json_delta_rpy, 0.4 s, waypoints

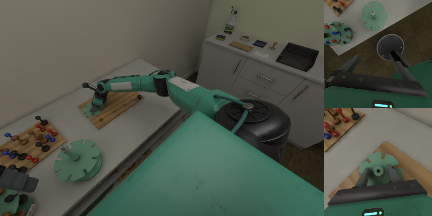R 811 -130 28, 39 52 -76, 81 -59 1, 54. L 336 123 430, 0 0 -100, -61 -79 0, 110. Base. Camera 110 -54 688, 44 -45 -78, -71 -70 0

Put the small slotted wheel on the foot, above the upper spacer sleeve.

{"right": {"position": {"x": 0.4, "y": 0.0, "z": 0.0}, "rotation": {"roll": 0.0, "pitch": 0.0, "yaw": -0.1}, "grip": 0.20}, "left": {"position": {"x": 0.1, "y": -0.2, "z": 0.0}}, "base": {"forward": 0.0, "left": -0.1, "turn_left": 0.0}}
